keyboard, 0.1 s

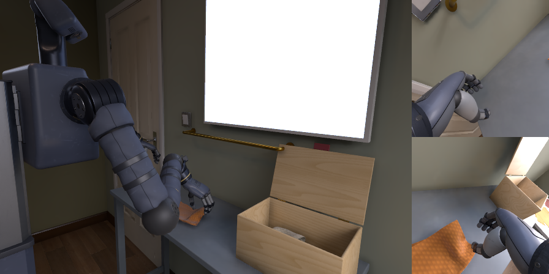R -16 430 898, 2 99 17, 98 2 -20, 37, tips 15 21 124, 21 73 125, 4 73 125, -13 74 122, -28 75 110. L -306 353 1291, 6 100 3, -86 7 -51, 51, tips 15 -14 124, 21 -80 126, 4 -80 126, -13 -80 121, -28 -82 109. Camera 506, 0 15 99, 100 -1 0

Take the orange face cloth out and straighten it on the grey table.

R> r6 s1 k1 q3 L> x1
